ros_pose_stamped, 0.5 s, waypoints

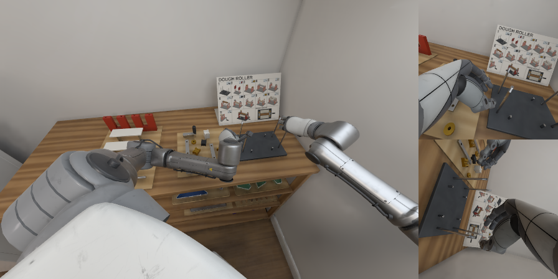R 752 49 217, 79 10 -61, -13 99 0, 35, tips 14 25 134, 25 77 135, 6 77 135, -11 77 131. L 604 234 149, 67 -23 -71, -33 -94 0, 26, tips 15 -29 135, 25 -72 135, 6 -72 135, -11 -72 131. Base. Head 36 47. Camera 120 48 690, 55 40 -73, 59 -81 0
right_pose: {position: {x: 0.7515, y: 0.0489, z: 0.2174}, orientation: {x: -0.057, y: 0.894, z: 0.029, w: 0.443}}
right_gripper: {position: 0.0355}
right_thumb: {thumb_x: 0.0143, thumb_y: 0.0250, thumb_z: 0.1344}
right_index: {index_x: 0.0250, index_y: 0.0767, index_z: 0.1353}
right_middle: {middle_x: 0.0064, middle_y: 0.0766, middle_z: 0.1353}
right_ring: {ring_x: -0.0112, ring_y: 0.0771, ring_z: 0.1314}
left_pose: {position: {x: 0.6044, y: 0.2342, z: 0.1488}, orientation: {x: 0.911, y: -0.157, z: 0.377, w: 0.064}}
left_gripper: {position: 0.0260}
left_thumb: {thumb_x: 0.0150, thumb_y: -0.0294, thumb_z: 0.1346}
left_index: {index_x: 0.0245, index_y: -0.0716, index_z: 0.1352}
left_middle: {middle_x: 0.0063, middle_y: -0.0717, middle_z: 0.1351}
left_ring: {ring_x: -0.0112, ring_y: -0.0722, ring_z: 0.1313}
base: {forward: 0.0000, left: 0.0000, turn_left: 0.000}
head: {pan: 0.630, tilt: 0.819}

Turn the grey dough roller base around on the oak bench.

right_pose: {position: {x: 0.7812, y: 0.0559, z: 0.1294}, orientation: {x: -0.064, y: 0.897, z: 0.033, w: 0.437}}
right_gripper: {position: 0.0353}
right_thumb: {thumb_x: 0.0146, thumb_y: 0.0248, thumb_z: 0.1344}
right_index: {index_x: 0.0250, index_y: 0.0761, index_z: 0.1354}
right_middle: {middle_x: 0.0064, middle_y: 0.0767, middle_z: 0.1353}
right_ring: {ring_x: -0.0113, ring_y: 0.0776, ring_z: 0.1314}
left_pose: {position: {x: 0.6368, y: 0.2149, z: 0.0926}, orientation: {x: 0.916, y: -0.125, z: 0.378, w: 0.052}}
left_gripper: {position: 0.0258}
left_thumb: {thumb_x: 0.0153, thumb_y: -0.0297, thumb_z: 0.1341}
left_index: {index_x: 0.0250, index_y: -0.0711, index_z: 0.1349}
left_middle: {middle_x: 0.0063, middle_y: -0.0718, middle_z: 0.1352}
left_ring: {ring_x: -0.0112, ring_y: -0.0721, ring_z: 0.1313}
head: {pan: 0.628, tilt: 0.819}
